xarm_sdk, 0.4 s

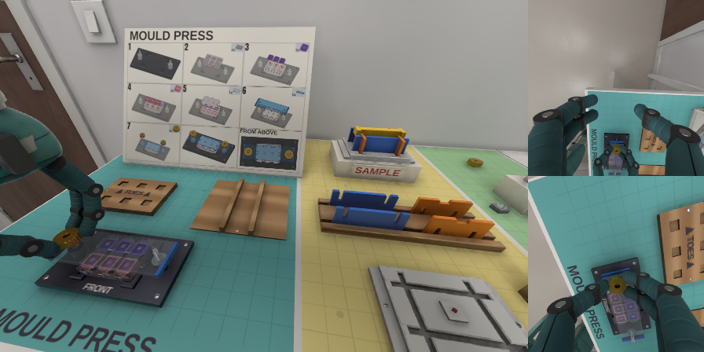R 397 190 49, 0 0 -100, 85 -52 0, 16, tips 0 -17 145, 12 16 146, -12 17 146. L 451 367 140, 0 0 -100, 94 -35 0, 50, tips 0 34 146, 12 -33 146, -12 -32 146. Base. Head -12 34. Camera 195 -17 242, 81 -17 -57, -20 -98 0
right.set_servo_cartesian([396.8, 189.7, 49.2, -180.0, -0.2, 58.7])
right.set_gripper_position(110)
right.move_thumb(0.0, -17.2, 145.3)
right.move_index(11.5, 15.9, 146.2)
right.move_middle(-11.5, 16.8, 146.1)
left.set_servo_cartesian([451.3, 366.8, 139.7, 179.8, -0.3, 69.7])
left.set_gripper_position(335)
left.move_thumb(0.0, 34.1, 145.5)
left.move_index(11.5, -33.1, 146.3)
left.move_middle(-11.5, -32.5, 146.3)
base.move(0.0, 0.0, 0.0)
head.move(-11.6, 34.4)

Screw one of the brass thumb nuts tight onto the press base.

right.set_servo_cartesian([398.4, 189.0, 49.8, -180.0, 0.3, 4.9])
right.set_gripper_position(11)
right.move_thumb(0.0, -4.4, 140.3)
right.move_index(11.5, 6.9, 143.2)
right.move_middle(-11.5, 8.0, 143.1)
left.set_servo_cartesian([451.3, 366.3, 139.2, 179.9, -0.3, 69.7])
left.set_gripper_position(336)
left.move_thumb(0.0, 34.5, 145.6)
left.move_index(11.5, -32.6, 146.3)
left.move_middle(-11.5, -32.7, 146.2)
base.move(-0.2, 0.0, 0.0)
